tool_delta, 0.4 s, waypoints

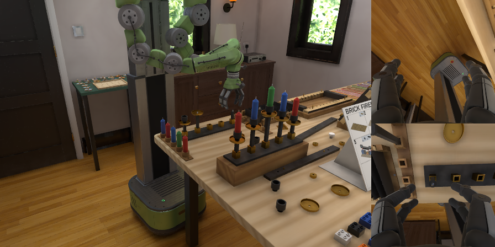R 239 480 1363, 0 100 0, -87 0 -50, 71, tips 18 -43 147, 18 44 147, -18 42 147, -18 -42 147. L 296 472 1722, 0 100 0, -13 0 -99, 126, tips 18 74 147, 18 -74 147, -18 -74 147, -18 74 147. Base. Camera 599, -1 40 92, 100 2 0

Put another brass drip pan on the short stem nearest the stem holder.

R574533509500500506505t500497500i500502500m500505500r500495500 L500500500 B500500500
